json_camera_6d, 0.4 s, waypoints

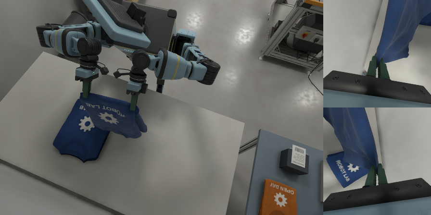R -334 -58 844, -22 90 39, -17 36 -92, 7. L -123 -2 829, -19 90 40, 16 -38 91, 7. Base. Camera 1159, 4 -42 -91
{"right": {"position": [-0.334, -0.058, 0.844], "rotation": [0.962, 0.263, -0.072, -0.167, 0.360, -0.918], "gripper": 0.007}, "left": {"position": [-0.123, -0.002, 0.829], "rotation": [-0.968, -0.240, 0.070, 0.159, -0.376, 0.913], "gripper": 0.007}, "base": [0.000, 0.000, 0.000]}

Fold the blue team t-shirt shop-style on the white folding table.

{"right": {"position": [-0.333, -0.058, 0.844], "rotation": [0.962, 0.264, -0.074, -0.169, 0.359, -0.918], "gripper": 0.006}, "left": {"position": [-0.123, -0.002, 0.829], "rotation": [-0.968, -0.241, 0.071, 0.160, -0.375, 0.913], "gripper": 0.006}, "base": [0.000, 0.000, 0.000]}
